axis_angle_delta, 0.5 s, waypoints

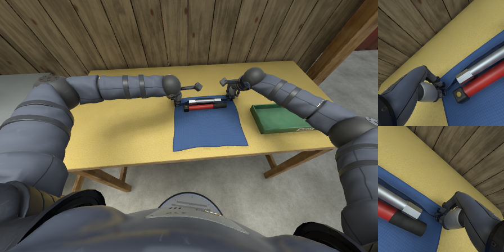R 663 -136 819, 0 0 -100, 98 20 0, 0, tips 16 41 124, 22 50 125, 6 47 125, -13 47 122, -28 49 109. L 587 126 819, 0 0 -100, -98 -21 0, 0, tips 14 -40 125, 24 -49 125, 7 -50 127, -10 -40 59, -21 -39 53. Base. Camera 121 9 1314, 56 7 -83, 13 -99 0

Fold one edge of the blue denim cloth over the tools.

right position: -0.1 0.0 1.0; thumb: 0.4 3.6 -2.0; index: -0.4 -2.3 -1.2; middle: 0.0 -1.0 -0.7; ring: 0.0 0.0 0.0; little: 0.0 0.1 0.0
left position: 0.2 0.0 1.0; gripper: 0.0; thumb: 0.6 -4.1 -2.3; index: -0.7 2.0 -1.0; middle: -0.3 2.0 -1.4; ring: -0.1 -0.3 -0.3; little: 0.0 -0.2 -0.2
base: 0.0 0.0 0.0
